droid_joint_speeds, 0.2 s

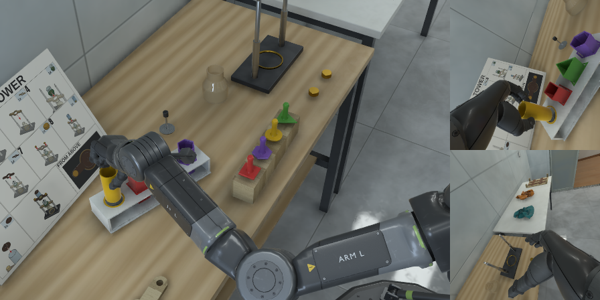R joints 11 134 29 136 -87 80 -9, 382 -303 1201, 76 16 -62, 3 -98 -22, 96, tips 15 -12 123, 21 106 124, 4 106 125, -13 107 122, -28 104 102. L joints 62 34 -42 67 54 -53 -28, 702 279 892, 35 18 -92, -76 63 -16, 31, tips 16 -23 124, 24 -68 125, 6 -69 125, -10 -43 56, -22 -41 51. Torso joints 261. Base. Camera 100 854 1800, 34 -60 -72, -87 -50 1

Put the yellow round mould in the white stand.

[0.00, 0.00, 0.00, 0.00, 0.00, 0.00, 0.00, 0.00, 0.000, 0.000, 0.000, 0.000, 0.000, 0.000, 0.000, 0.000, 0.000, 0.000, 0.000, 0.000, 0.000, 0.000, 0.000, -0.04, -0.03, 0.00, -0.10, 0.04, 0.07, -0.07, 0.83, 0.000, 0.000, 0.000, 0.000, 0.000, 0.000, 0.000, 0.000, 0.000, 0.000, 0.000, 0.000, 0.000, 0.000, 0.000, 0.000, 0.000, 0.000, 0.00]
